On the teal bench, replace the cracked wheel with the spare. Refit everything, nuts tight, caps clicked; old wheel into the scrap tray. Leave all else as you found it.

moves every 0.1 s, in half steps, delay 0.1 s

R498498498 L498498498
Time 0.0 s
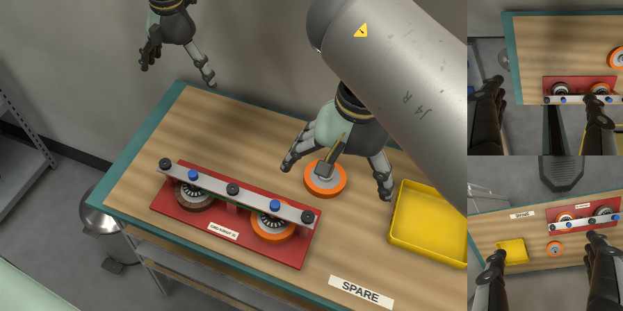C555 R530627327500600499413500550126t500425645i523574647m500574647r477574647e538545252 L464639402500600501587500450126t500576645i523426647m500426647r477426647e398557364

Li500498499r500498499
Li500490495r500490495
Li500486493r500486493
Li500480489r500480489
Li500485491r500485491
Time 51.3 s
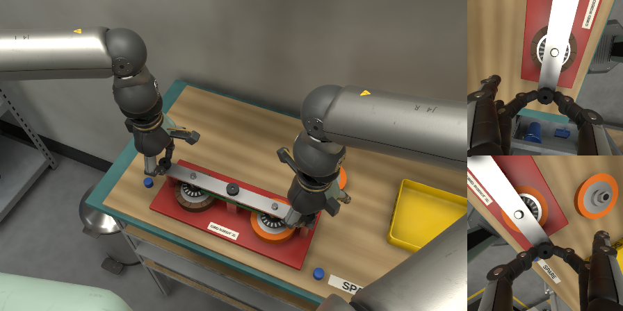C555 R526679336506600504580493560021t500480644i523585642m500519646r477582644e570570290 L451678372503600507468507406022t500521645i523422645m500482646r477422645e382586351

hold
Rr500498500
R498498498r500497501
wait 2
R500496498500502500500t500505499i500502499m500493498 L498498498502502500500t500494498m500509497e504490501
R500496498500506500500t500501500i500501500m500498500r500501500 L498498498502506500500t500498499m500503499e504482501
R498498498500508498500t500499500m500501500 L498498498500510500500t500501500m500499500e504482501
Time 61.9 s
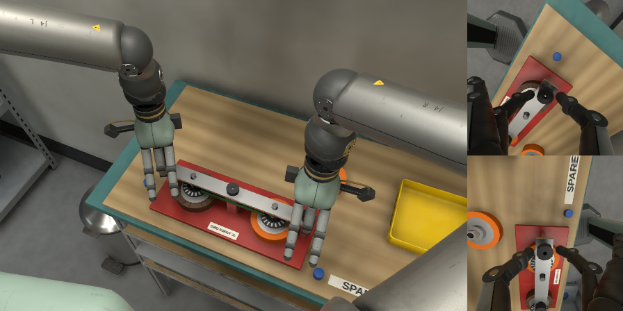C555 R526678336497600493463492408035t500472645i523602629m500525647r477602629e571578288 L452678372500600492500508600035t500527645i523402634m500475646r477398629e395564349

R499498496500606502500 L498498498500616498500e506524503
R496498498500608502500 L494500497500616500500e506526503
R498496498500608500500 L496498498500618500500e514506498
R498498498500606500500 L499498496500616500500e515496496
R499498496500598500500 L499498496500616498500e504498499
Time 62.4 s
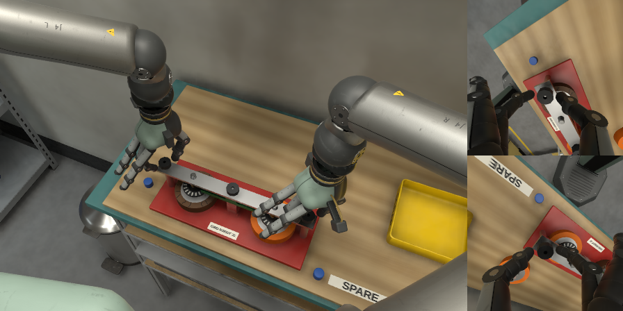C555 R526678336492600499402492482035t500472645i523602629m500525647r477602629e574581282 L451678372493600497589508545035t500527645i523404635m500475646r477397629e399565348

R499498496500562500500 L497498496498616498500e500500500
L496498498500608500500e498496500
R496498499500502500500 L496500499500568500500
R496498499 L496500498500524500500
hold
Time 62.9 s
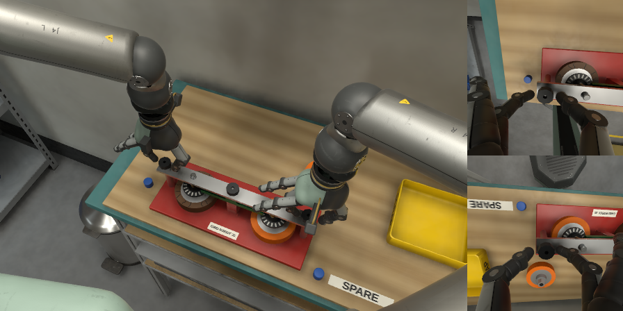C555 R527678336493600502405492529035t500472645i523602629m500525647r477602629e575582280 L451678372493600504589508455035t500527645i523404635m500475646r477397629e399563348

hold
L498498498
hold
Rt500504500m500496500 Lt500497500i500493494m500503500
Rt500507500m500495500 Lt500493500m500507500
Rt500505500m500495500 Lt500495500m500505500
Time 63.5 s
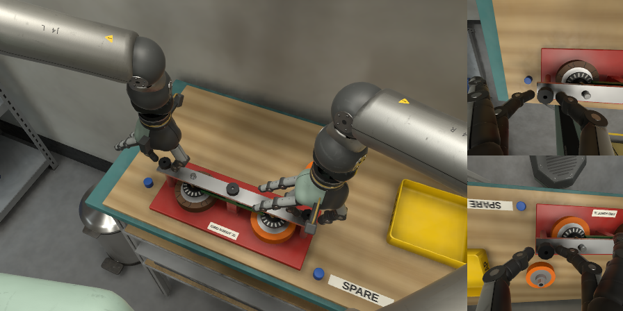C555 R527678336493600502405492529032t500474645i523602629m500524647r477602629e575582280 L452678372493600504588508453032t500526645i523403634m500476646r477397629e399563348

Rt500505500m500495500 Lt500495500m500505500
Rt500505500m500499500 Lt500499500m500501500
Rt500502499i500500501m500496498 Lt500496499i500499499m500506498r500502502
Rt500505498i500498502m500491497r500496503 Lt500493497i500502501m500511496r500506505
Ri500494505m500489497r500494505 Lt500491497i500505504m500513495r500506505
R498498498500474500500t500506498i500494505m500489497r500494505 L498498498500476500500i500506505r500506505
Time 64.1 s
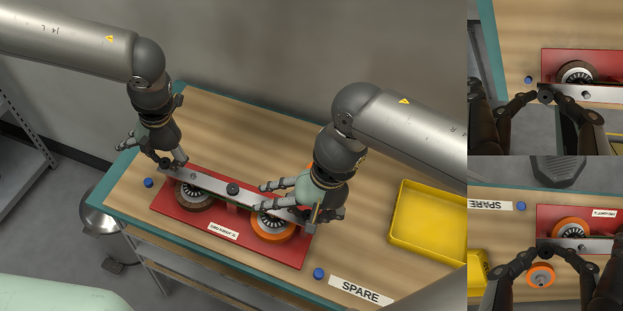C555 R527678336493600502404492529024t500479645i523602629m500521647r477601630e575582280 L452678372493600504588508454024t500522645i523401632m500480646r477399630e399563348

R498498498500428500500i500494505r500494505 L498498498500432500500i500505504m500513496r500506505
R498498500500394500500t500506498i500494505m500489496r500494505e489488525 L498498500500402500500i500504502r500506505
R498498500500384498500t500507498i500493505m500488496r500493505 L498498500500394500500i500503502r500507505
R496498499502382498500t500508497i500493504m500487495r500493504 L498498500502392500500i500502501r500506504
R496498498500384500500i500493504m500487496r500496503 L498498498502394500500i500505503
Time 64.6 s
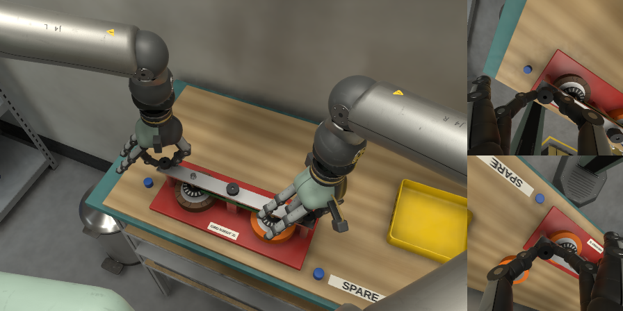C555 R526678336493600497408492461022t500480645i523593637m500520646r477592638e573580284 L452678372492600498598508516023t500521645i523411639m500481646r477408638e397569349

R496498498500382500500i500493504r500495503e484484530 L498498498500392500500r500504502
R496498498500384498500i500493504r500495503 L498498498500392500500
R496496498500382498500i500493504r500498501 L496498498500390502500i500503502r500504502e490512503
R497498496500382500500i500494503r500498501 L496498498500392502500i500503501r500505502
R499498496500384500500 L498496498500394500500e479512503
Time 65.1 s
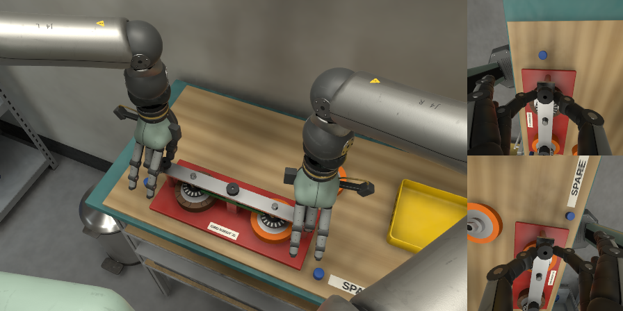C555 R526678336500600492493492401022t500479645i523582643m500519646r477585642e570576290 L451678372497600493538508592023t500521645i523415642m500481646r477415642e392576350

R497498496502382498500 L496498498500390500500r500505502e477508505
R497498496502384498500 L496498498500392500500i500503501r500504502
R499498496500384500500t500509497i500499500m500489496r500498501e493484509 L499498496500394502500i500504502e482514502
R499498496500382500500 L499498496500392502500e484512502
R499498496500382498500 L499498496500392500500
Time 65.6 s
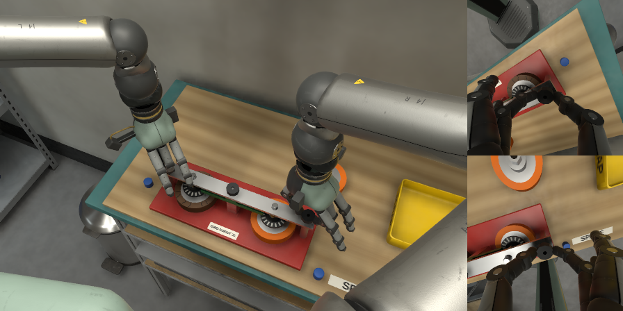C555 R526678336506600496585492449022t500479645i523578645m500518646r477584643e568573293 L451678372504600494442508581023t500521645i523420644m500481646r477422645e385579351

R499498496500384498500 L499498496500394500500e484508500
R499498496500382500500 L499498496500392500500
R499496496500408500500 L499498496500390502500e494516499
R499494496500456500500 L499500496500392502500
R498492498 L498498498500392500500e504500501
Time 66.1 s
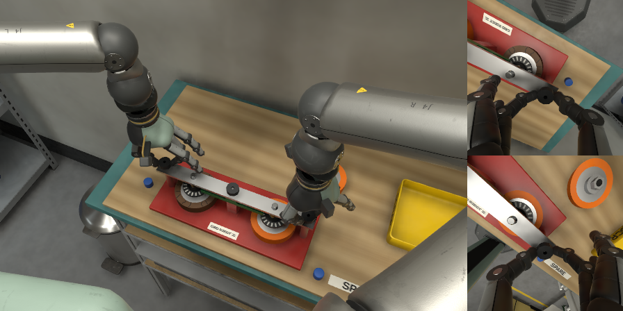C555 R526678336507600503588492547022t500479644i523578645m500519646r477582644e569570290 L451678372507600500401507493023t500522645i523422645m500482646r477422645e380583351

L499498496500392500500e512490502
Rt500506499m500492498r500499500 L499498496502392500500e518494502
Rt500504499i500503499m500496499r500500499 L499498496502392500500
Ri500506497r500502498 L498496498500416500500
Ri500507497r500504498 L498494498498460500500
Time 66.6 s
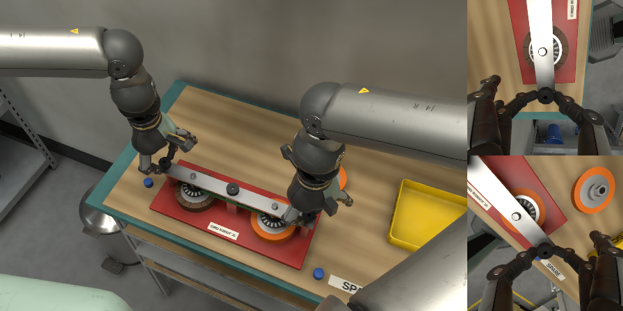C555 R526677335507600504585492552023t500479645i523578645m500519647r477581644e570570290 L451678372504600507454508412023t500522645i523422645m500481646r477422645e382583351

Ri500506497m500494498r500505498 L498494498500490500500
hold
Ri500503498r500502499
L498498498500500500500
hold
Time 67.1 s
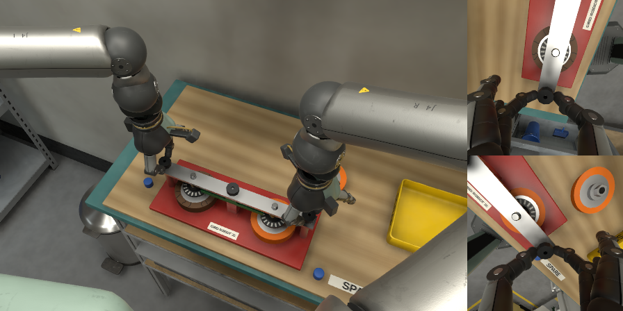C555 R526677336507600504585492552023t500479645i523586641m500520647r477587641e570570290 L451677372502600507470508405023t500522645i523422645m500481646r477422645e382584351

R498496498 L498494498e508490501
R498492498 L498492498e508482501
R498486498 L498486498e504480501
R498482498 L497482496e498490500
R504476499502514500500 L494474499500516502500e502484502
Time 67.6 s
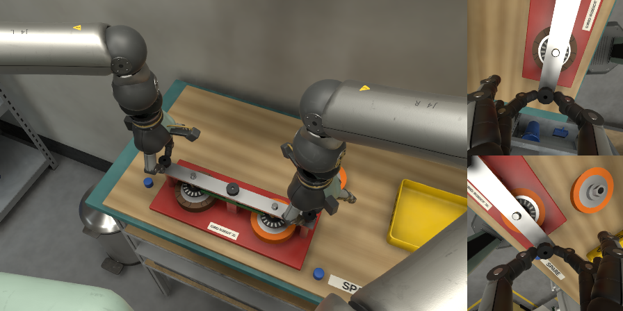C555 R526676336507600504585493552023t500479645i523588640m500520647r477587641e570569290 L452676372502600507470508405023t500522645i523422645m500482646r477422645e383581351

R514470498502536502500 L491466505499546504500e502472500
R529478496501564504500 L489468509499574506500e502464500
R543496493499590506500r500501499 L484480512497596508500e506464499
R549514492499606506500t500506499i500499501m500492498r500499500 L482494512497608508500
R551522494499610506500t500506498i500497502m500491497r500497501e515520474 L484498514497610508500
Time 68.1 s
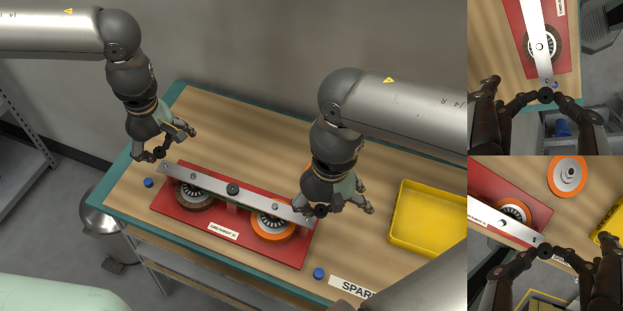C555 R533672335505600502599495509023t500479645i523588640m500520647r477587640e573569284 L449669374501600506427505431023t500522645i523422645m500482646r477422645e383573351

R551528492499610504500t500507498i500494503m500490497r500494503e513518477 L484504514497612506500
R551532492498610502500t500508497i500494503m500488496r500494503e508522485 L484508512495612505500
R549536492498610502500t500509497i500494503m500487496r500495503e505524489 L480510512495610505500
R549538492496608501500r500496502 L482512512496610503500
R551542492496608499500i500497502 L484514514496612503500
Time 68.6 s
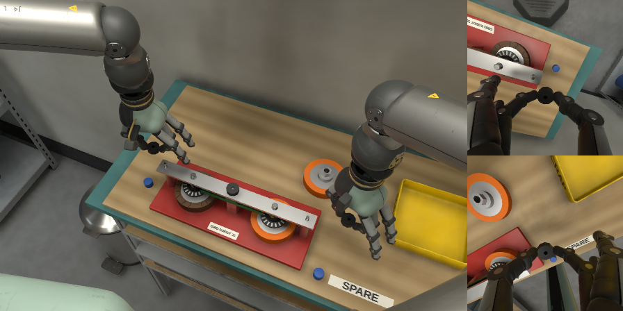C555 R547680333501600497558497418022t500480645i523581643m500519647r477581643e576575277 L446671378498600502404498529023t500522645i523422645m500482646r477422645e385567350

R551548494496610498500i500498501r500498501 L484518514494612503500e525486495
R547552494494600497500 L484520514494612501500e531484494
R537554495496580498500 L482524512494610501500
R523550495498554498500 L482528512492612501500
R508536497 L482534512492610499500
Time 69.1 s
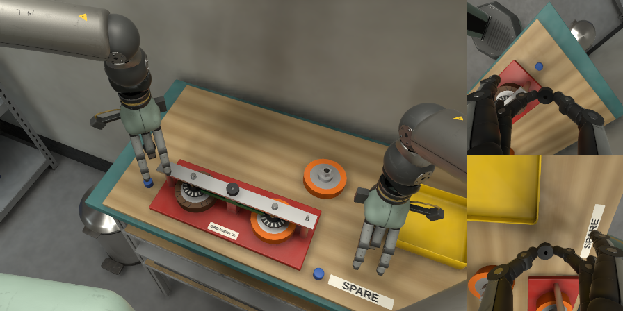C555 R560694332497600493468492406022t500480645i523578645m500519647r477578645e577583276 L442677382496600499478500598023t500522645i523422645m500482646r477422645e391563349

R500524498500504500500t500507498i500499500m500489497 L484540512492610497500
R496516498t500504499i500501500m500493498r500501500 L482548512492608497500e528530500
R496508498t500503499i500505498m500495498r500504498 L487558510492594499500e518556504
Ri500507497r500506497 L489566507494570499500e516572504
Ri500507496m500494498r500507496 L494560503496542498500e510566501
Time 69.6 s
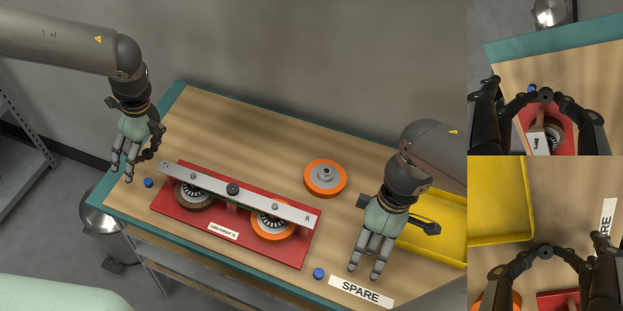C555 R561701332496600493459492409023t500479645i523580644m500520647r477579645e576586278 L438689386494600496569507572023t500522645i523422645m500482646r477422645e397569349

L496542499e504552502
L496528498500504500500e506540499
Ri500502499r500503499 L496518498e504530497
L498510498
hold
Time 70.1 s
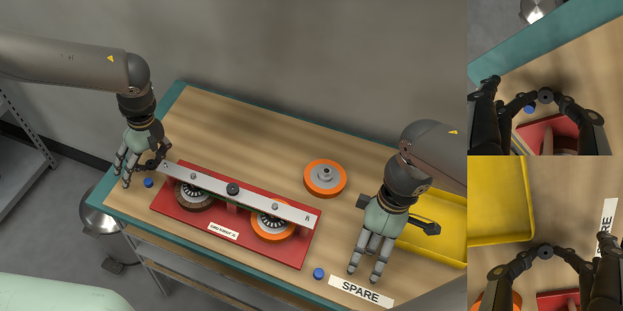C555 R561701332496600493459492409023t500479645i523587641m500520647r477587641e576586277 L437701386493600495582508557023t500522645i523422645m500482646r477422645e398581349

L498498498
Ri500501499r500502499
hold
R498500498r500503498
R498502498r500504497 L498502498
Le502516498
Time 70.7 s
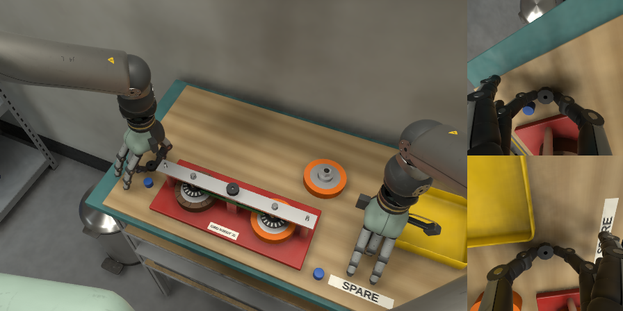C555 R562702332496600493459492409023t500479645i523588639m500520647r477591639e576586278 L438701386493600495582508557023t500522645i523422645m500482646r477422645e398581349

L496502498
hold
hold
R498502500
hold
R496502498t500504499 L498500498
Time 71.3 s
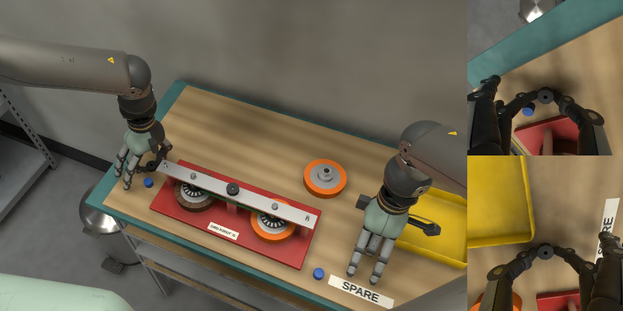C555 R562702332496600493459492409023t500480644i523588639m500520647r477592638e576586278 L437702386493600495582508557023t500522645i523422645m500482646r477422645e398583349

Rt500505499i500498501m500492498r500502499
Ri500496503m500490497r500501500
Rt500506498i500494503m500489497r500499501
Rt500505499i500496502m500491498 Lt500494498m500509497
Rt500502499i500501499m500497499r500499500 L498498498500498500500t500498499m500503499
R498500498498496500500t500499500i500504498m500501500r500501499 Lt500501500m500499500
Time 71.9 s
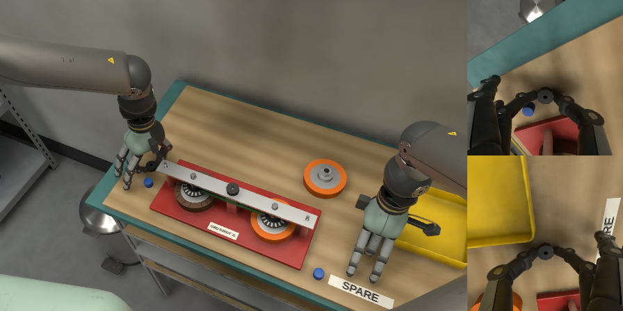C555 R562702332497600493459492409022t500480644i523583642m500520647r477591638e576586278 L438702386493600495582508557023t500521644i523422645m500481646r477422645e398583349

Ri500504498 L498498498500498500500
Rt500498500m500501500r500501500 Lt500501500
R496498498m500501500 Lt500502500m500500499
Rt500495501m500503500r500501500 Lt500504500m500498500e500510498
R496494498t500491501i500505497m500506500r500504497e497494506 L496494498t500508500i500492496m500493500r500492496
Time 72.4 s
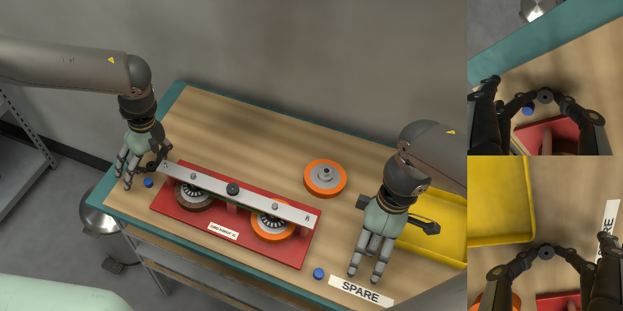C555 R562702332497600492460492409026t500479644i523587640m500522647r477592638e576586278 L438702386493600495581508558026t500523645i523422645m500479646r477422645e398583349

R498488498t500487501i500510493m500507500r500506495 L496488498t500506500i500486492r500485491e496506499
R498478500t500490501i500511492r500504496 L498478500i500484491r500484490e490504499
R496468499500502500500t500495500i500510493r500504497 L494472497500498500500t500501500i500487491r500484490e488500502
R490452501502508500500t500499500r500504496 L493460495502490498500i500489492r500488492e479482505
R480436501500518498500i500504497 L487448490502480498500i500495496e465474504
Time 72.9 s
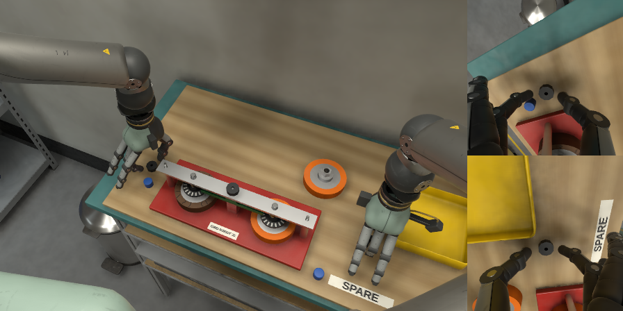C555 R562698332497600492460492409044t500468645i523598633m500529647r477594636e576584277 L437698386493600495580508559040t500530645i523405635m500473646r477406635e394583350

R461422507501540496500t500501500r500504497 L479432489504470497500i500493494r500497497e449462506
R440420514501564496500i500501499 L475422487506462497500i500496496
R423428520501582496500 L473420487504458497500r500498498
R413440521501594496500r500504497 L474426485502458496500r500498498
R412452523502598496500r500504496 L479446489502466496500i500499499
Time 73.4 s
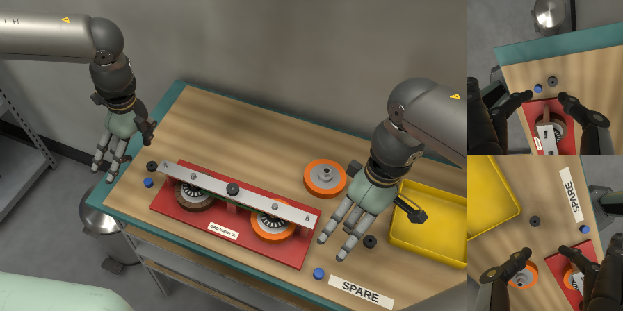C555 R550679336497600495423495436044t500468645i523602630m500530647r477598633e577578276 L433680384497600499560503580040t500530645i523399630m500472646r477401632e379572351

R412460525502600496500i500502498r500504496e480492550 L485464490502474496500e476476495
R412468523502600498500e471490553 L491482493500484498500
R410470523502600498500 Lr500497498
R408476523504602501500 L498496498500500500500
R406482522504602501500 Lr500496496
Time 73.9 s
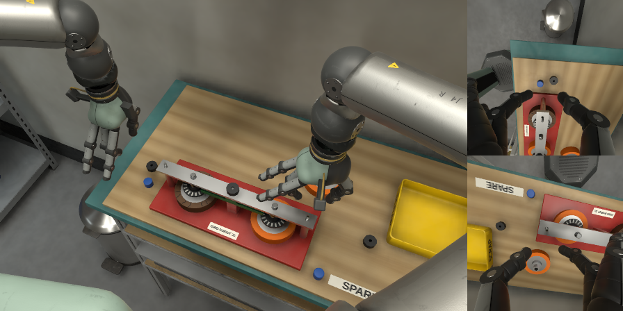C555 R526669342499600500403499523044t500469645i523601631m500530647r477602629e571576288 L430671382500600500542500591040t500530645i523398629m500472646r477402633e371567350

R408486523504602502500e454490563
R410490523506600503500e452484562
R410496523505600505500e442486563
R413506521505598505500e438492563
R421514520505590505500e438500557
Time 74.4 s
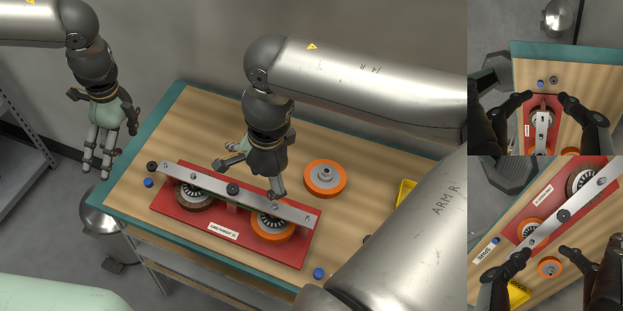C555 R502666349500600505462495592044t500469645i523601631m500530647r477603629e559574305 L430671382500600500542500591040t500530645i523398629m500472646r477398629e371567350

R442524513503566504500e453506540
R465524508503540504500e469504524
R486514500502518502500e487502510
hold
hold
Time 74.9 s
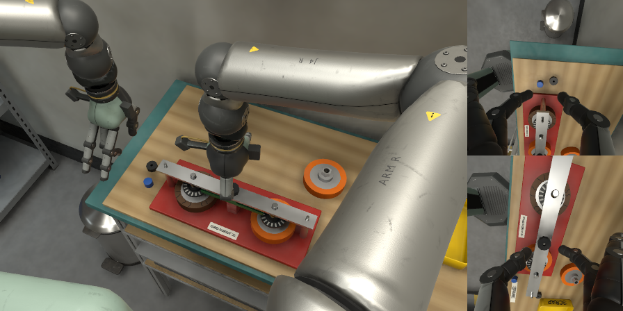C555 R488672353501600508514492599044t500469645i523601631m500530647r477603629e548574314 L430671382500600500543500591040t500530645i523398629m500472646r477398629e371567350

hold
hold
hold
R500500500 L498500498
L501500496
hold
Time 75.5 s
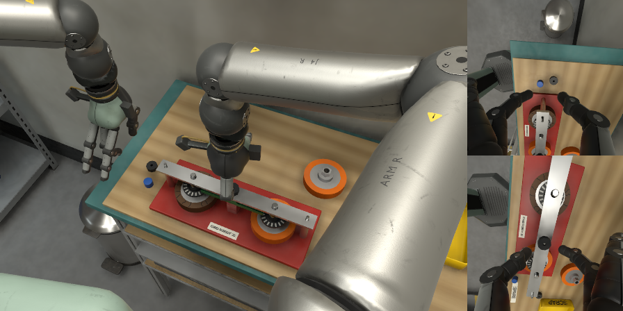C555 R489672353501600508514492599044t500469645i523601631m500530647r477603629e548574314 L430671382500600500543500591040t500530645i523398629m500472646r477398629e371567350

hold
L498498498
hold
Lt500504502i500502502m500495501r500502502
Lt500518505i500511509m500482504r500510509
Lt500532504i500520514m500468503r500520514
Lt500537500i500525515m500466500r500524515
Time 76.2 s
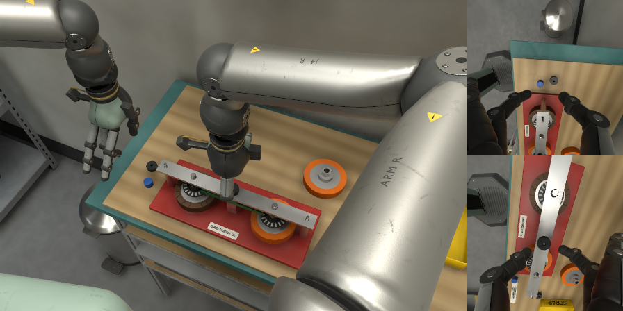C555 R489672353501600508514492599044t500469645i523601631m500530647r477603629e548574314 L430671382500600500543500591051t500534647i523400632m500466648r477400631e371567350

Lt500532496i500519510m500471497r500520511
Lm500482496r500509503
hold
hold
R500508498t500501500i500502498m500498500 Lr500498498
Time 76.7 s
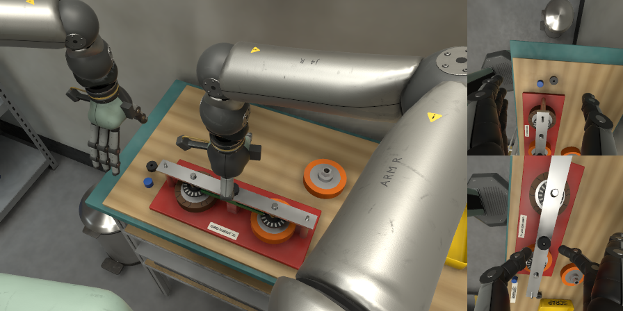C555 R489672353501600508514492599044t500469645i523601631m500530647r477603629e548574314 L430671382500600500543500591126t500574646i523425646m500427647r477428648e371567350

R500520498t500505500m500495500
R500526498m500494500
R500526498t500505500m500494500
R501522496t500505500m500494500
R501516496t500505500m500494500
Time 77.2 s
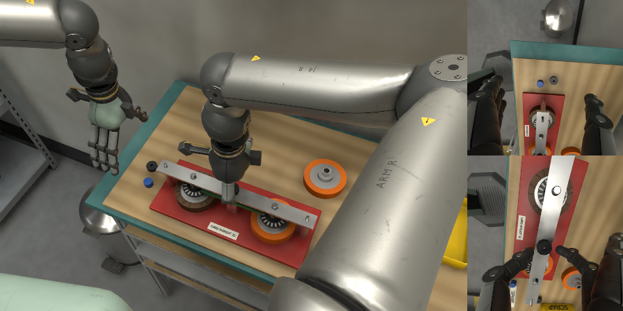C555 R489677353501600508514492599034t500473645i523600631m500524647r477603629e548578314 L430671382500600500543500591126t500576645i523426647m500426646r477426647e371567350

Rt500505500m500494500
R498500498t500505500m500494500
Rt500505500m500500499
R498500498500496500500t500501500m500498499
R498500498500480500500t500509497i500501499m500483494r500498502
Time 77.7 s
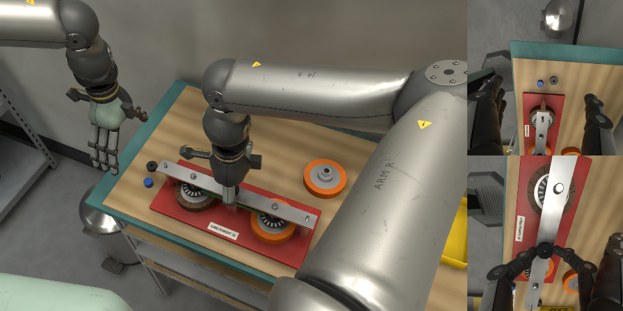C555 R489679353501600508514492599024t500479645i523600631m500520647r477603629e548579314 L430671382500600500543500591126t500576645i523426647m500426646r477426646e371567350

R500498498500458500500t500518492i500498502m500469486r500495504
R500498498500426500500t500525488i500495504m500462479r500494505e502482498
R500498498502400498500i500493505r500494505
R500496498502388498500i500493505r500494505
R500496498500386500500i500493505r500493505
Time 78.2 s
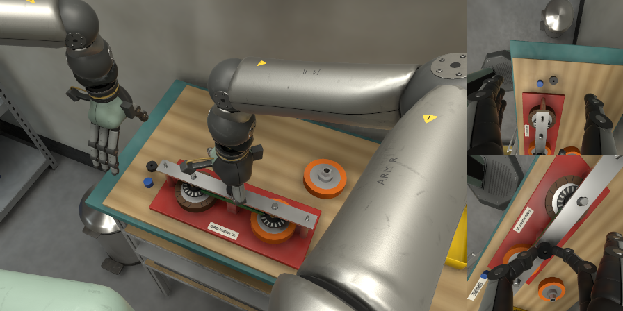C555 R489679353497600507462492592019t500480644i523595635m500517646r477597634e549576314 L430671382500600500543500591126t500576645i523426647m500426646r477426646e371566350

R500498498500384500500i500493504r500493504e494478503
R500496498500384500500i500493504r500493504
R498496498500384498500i500495503r500493504
R498496498502386500500i500494503r500493504e474474515
R498496498502384500500r500493504
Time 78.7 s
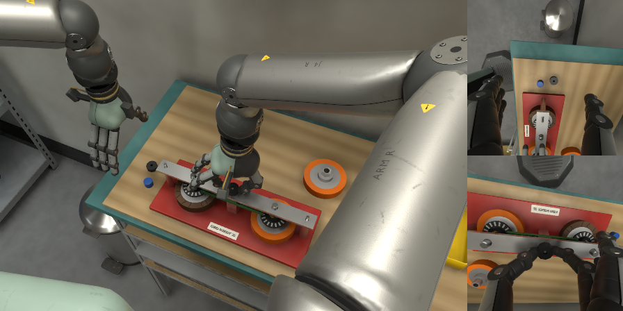C555 R489679353492600500401492509019t500481644i523585642m500518646r477587640e547571314 L430671382500600500542500591126t500576645i523426647m500426646r477426646e371567350

R498496498500384498500r500494503
R498496498500386498500i500496502r500495503
R498496498500386500500
R498496498500386500500e470488516
R498496498502382498500e478502513
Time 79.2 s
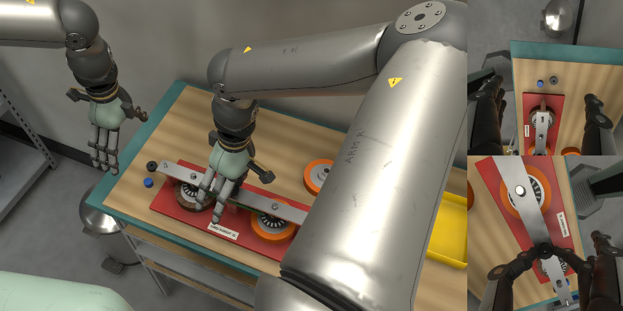C555 R489679353495600493445492417019t500481644i523579645m500518646r477579645e539564318 L430671382500600500543500591126t500576645i523426647m500426646r477426646e371567350

R499498496502384500500
R499496496500386500500e476494511
R498496498500386498500e481496510
R501498496502384498500e483498508
R501496496502384500500e492494503
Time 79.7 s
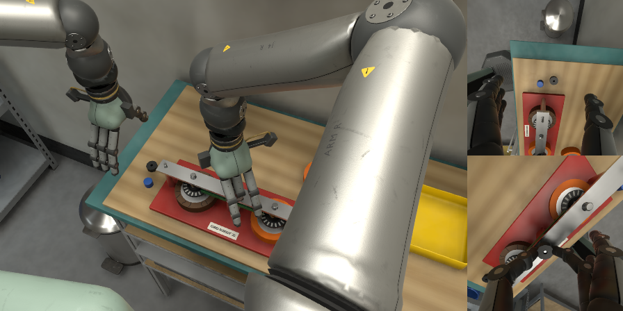C555 R489679353504600492549491413019t500481644i523578645m500518646r477578645e534563321 L430671382500600500543500591126t500576645i523426647m500426646r477426646e371567350

R501496496500386500500e498502502
R500498498500386500500
R500498498502386500500e504504499
R501496496502384500500
R500496498502386500500
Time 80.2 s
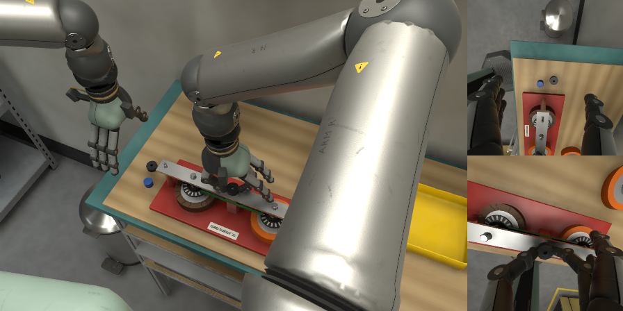C555 R489679353508600500600492503019t500481644i523578645m500518646r477578645e533562321 L430671382500600500543500590126t500576645i523426647m500426646r477426646e371567350

R500498498500384498500
R500496498500392498500
R500496498500432500500
hold
hold
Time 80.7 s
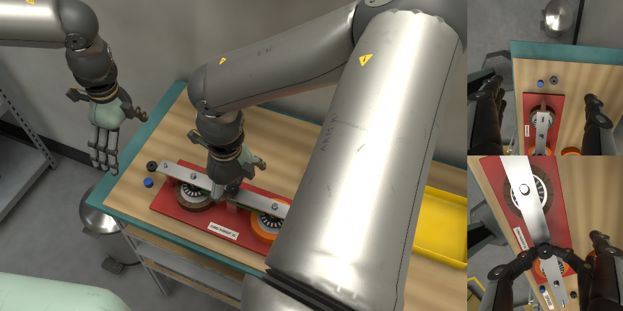C555 R489679353505600506557492582019t500481644i523578645m500518646r477578645e533557320 L430671382500600500543500591126t500576645i523426647m500426646r477426646e371567350

R498496498500500500500
Rt500518492m500471486
R498498498500502500500t500506498m500489497
R498498498500506500500t500499500m500500501
R498496498500506500500m500501500
R498498498500508500500
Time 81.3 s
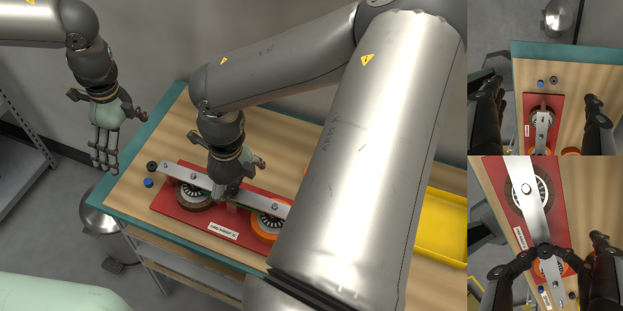C555 R489679353505600506557492582022t500479645i523578645m500518647r477578645e533557320 L430671382500600500543500591126t500576645i523426647m500426646r477426646e371567350

R498500498500510500500t500500499m500500499
R500500498500520500500t500498499m500502499
R500498498500556500500t500494500i500508496m500506499r500508496
R498498498500594502500t500493500i500514492m500507499r500514492
R498498498500612500500t500495501i500519488m500504500r500517489
